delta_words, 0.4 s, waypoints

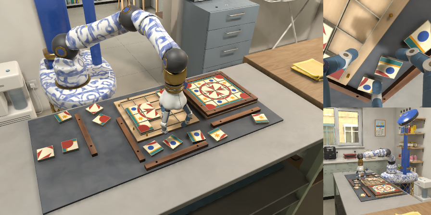R 44 615 709, -1 100 0, 53 1 -85, 69, tips 0 -43 146, 37 21 147, -37 21 147. Base. Camera 680, 1 61 79, 100 -1 0

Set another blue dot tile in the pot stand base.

R right 4 down 9 near 43 ccw 12 open 1t500500500i500500500m500501500 B500500500
